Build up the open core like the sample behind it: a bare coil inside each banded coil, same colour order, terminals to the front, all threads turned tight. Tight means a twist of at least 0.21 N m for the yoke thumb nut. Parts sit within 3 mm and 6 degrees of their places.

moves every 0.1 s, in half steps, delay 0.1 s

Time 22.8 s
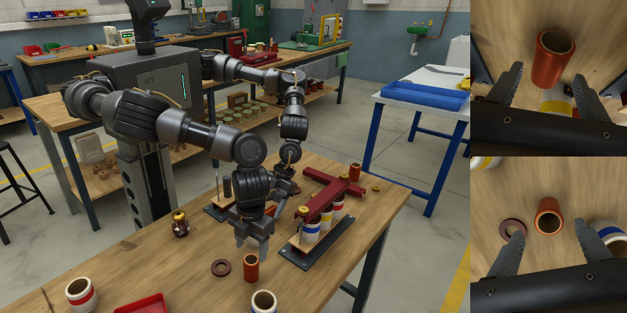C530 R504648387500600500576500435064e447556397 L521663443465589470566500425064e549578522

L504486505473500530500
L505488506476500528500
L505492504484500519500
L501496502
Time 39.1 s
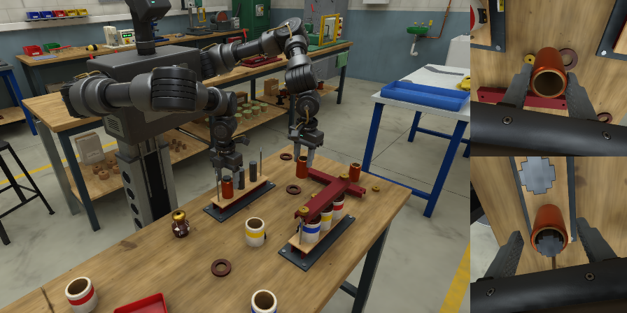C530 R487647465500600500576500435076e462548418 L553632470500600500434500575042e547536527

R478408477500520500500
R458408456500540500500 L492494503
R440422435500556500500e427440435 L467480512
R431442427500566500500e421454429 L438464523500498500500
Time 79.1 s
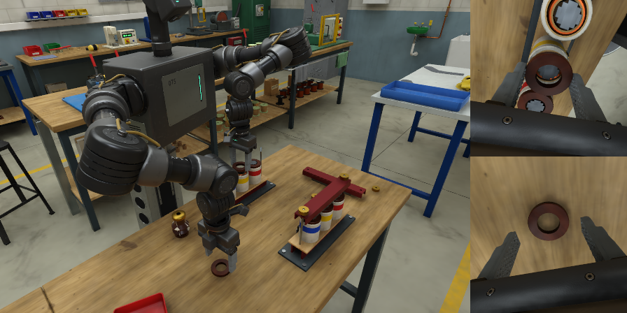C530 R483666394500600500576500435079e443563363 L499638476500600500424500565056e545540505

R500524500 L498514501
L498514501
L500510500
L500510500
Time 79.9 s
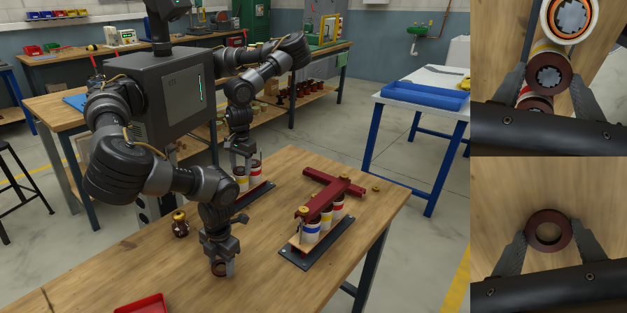C530 R483672394500600500576500435057e444567363 L499642476500600501424500565056e545544503

L501500502500500500513
hold
hold
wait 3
R500482504 L504482500500496500491
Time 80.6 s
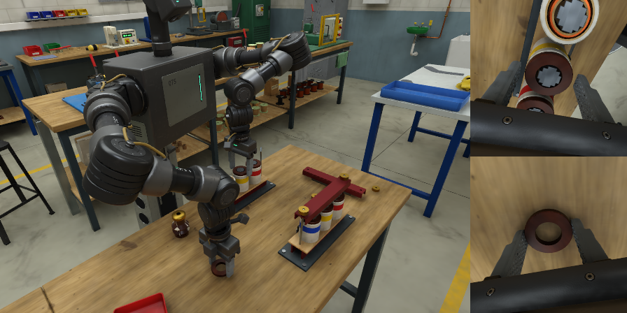C530 R483672394500600500576500435057e444567363 L499642476500600501424500565069e545544503

R501454515 L513454503500492500500
R502426535 L540444509500480500500
R501416560 L575460516500464500500e539464572
R504416579 L608484522500450500500
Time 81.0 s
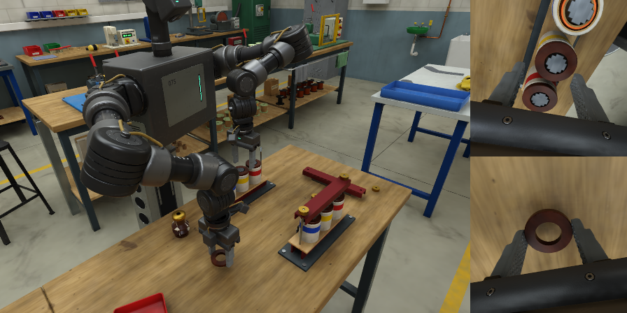C530 R483663398500600500576500435057e444562363 L504635477500600501418500558060e546539507

R507424588e557442536 L619500522500444500500
R508428590 L621508521500442500500
R504428592 L617510519500442500500
R502426593 L618510521499442498500
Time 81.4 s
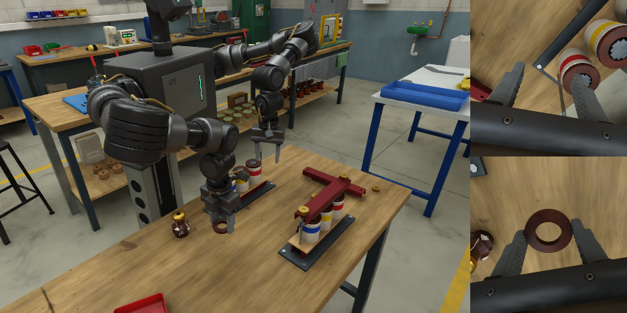C530 R484649412500600500576500435057e453551369 L523634480499600501404499529060e556538524

R502426593 L616508521499444498500
R503428595 L619508522499444498500
R505430594e551428573 L618510521499444498500
R506438596 L617510519499444498500
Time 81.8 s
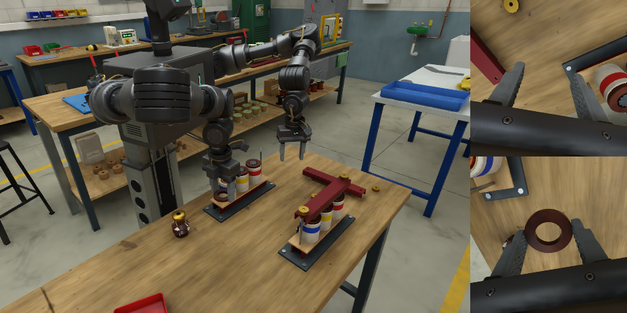C530 R485634433500600500576500435057e465540380 L549636485499600500401499487060e562542538

R504448601 L617510519499442498500e510512533
R504468606 L616510520500444500500
R505486612 L616512521502444499500
R506516596 L607518520502448499500
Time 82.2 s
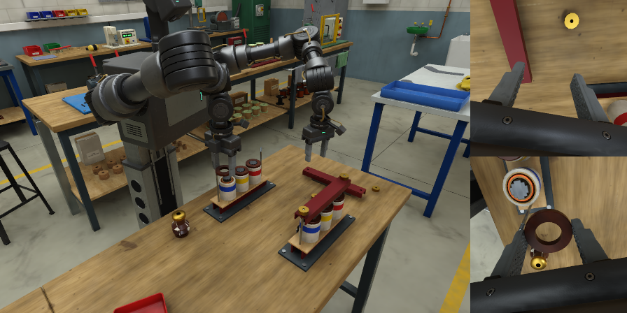C530 R486625452500600500576500435057e475528396 L571638489499600500413499450060e565545545

R504550565 L595528514499454498500
R500568531 L570536509499466498500
R499564512 L541540501499480498500
R498542501e516532510 L515532499501492497500
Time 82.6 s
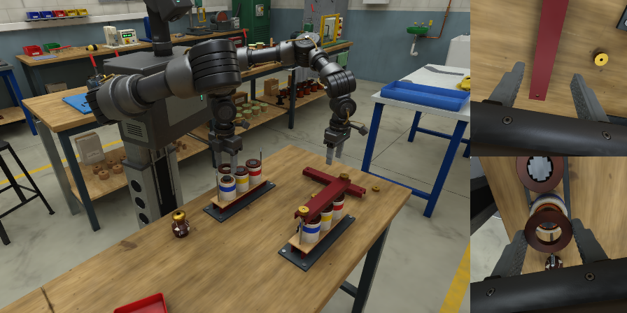C530 R487634464499600500576500435057e487534410 L588644492499600500431499428060e566551544

R499520498 L502516499
L498504501
hold
hold
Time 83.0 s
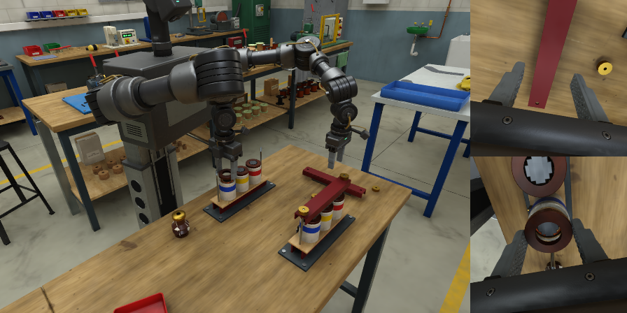C530 R487638464500600500576500435057e489539411 L589647492500600500432500427060e566554543

hold
hold
hold
L500498500
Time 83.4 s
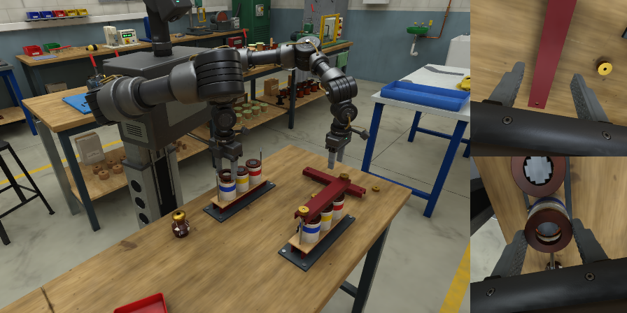C530 R487638464500600500576500435057e489539411 L589647492500600500432500427060e566554543

hold
hold
L499500498
hold
R498500501 L500506500
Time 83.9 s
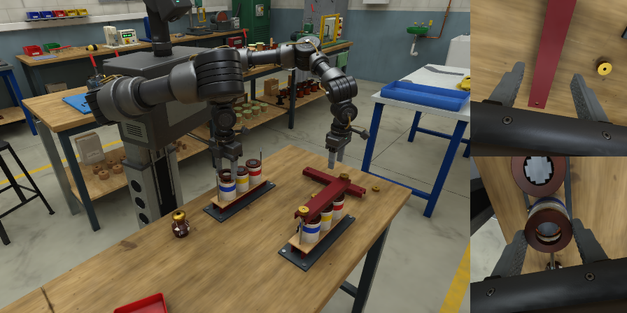C530 R487638464500600500576500435057e489539411 L589647492500600500432500427060e566554543

R498504501 L500532500
R498510501498500501500 L500564500
R500514500 L500586500
R503514501 L503588501
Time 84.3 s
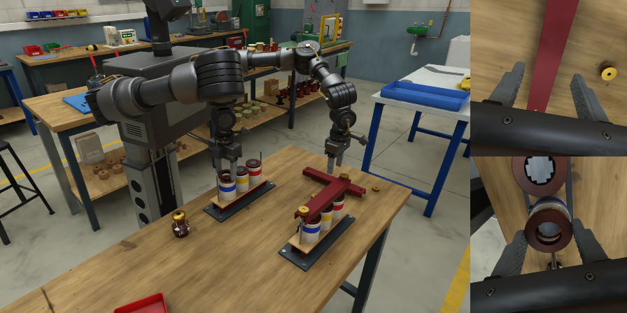C530 R486639464500600500576500435057e489539411 L589655492500600500432500427060e566557542

R502514499 L500574500
R500512500 L500552500500500500464
R497512499 L499526498
R498508501
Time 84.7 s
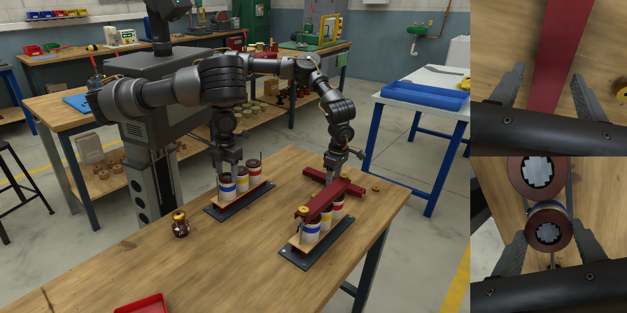C530 R487642464499600499576500435057e490542412 L590668492500600500432500427060e566567540

R498506501
hold
hold
hold
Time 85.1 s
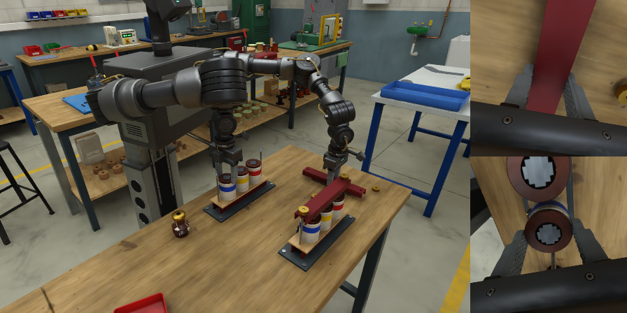C530 R487643464499600499576500435057e491543412 L589669492500600501432500427038e566568539

hold
R500500500
hold
hold
R500500500500500500512
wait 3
R503482496500500500480 L496480500498498501500
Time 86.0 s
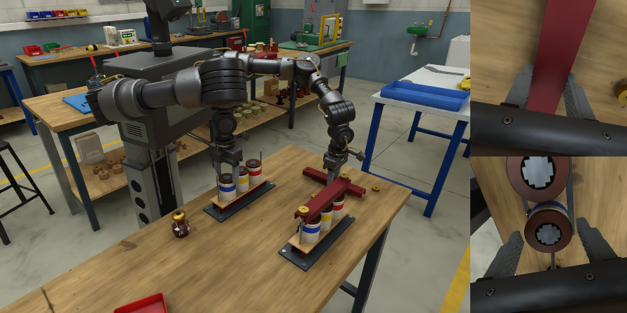C530 R487643464499600499576500435069e491543412 L589669492500600501432500427038e566568539

R506452490 L486448498498494501500
R520432469 L468412494497484499500
R538438442 L443388489499474498500e502426526
R555452418 L420376485500466500500
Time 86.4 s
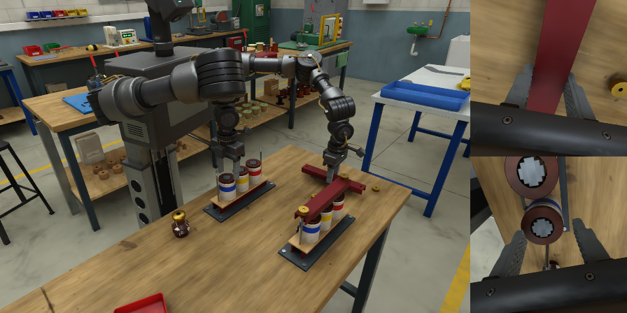C530 R488637463499600500576500435060e487537409 L588665492499600500434499425038e567564542

R565466406 L414382481500462500500
R569472402e452484441 L414390481500458500500e490426503
R569476406e458486454 L414402485500458500500e487424493
R570476408499500498500e467488465 L407406485501456502500e479416486
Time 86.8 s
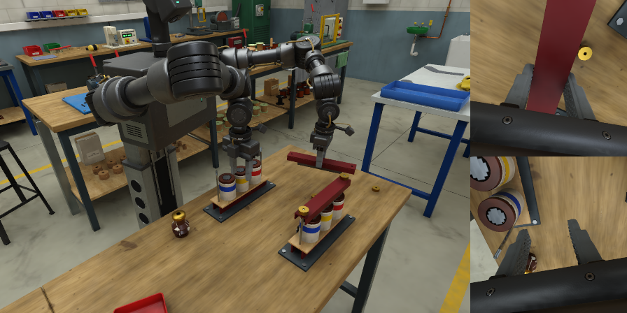C530 R501628445499600500576501435049e477533396 L572643488500600499456500410038e566551546

R570476408e473492473 L398412485500454500500e477422481
R565476408e479494481 L387424481500450500500e470422473
R560478415e488494490 L382438479500448500500e470438464
R551482429499500498500e494496496 L379454479501446502500e473456455
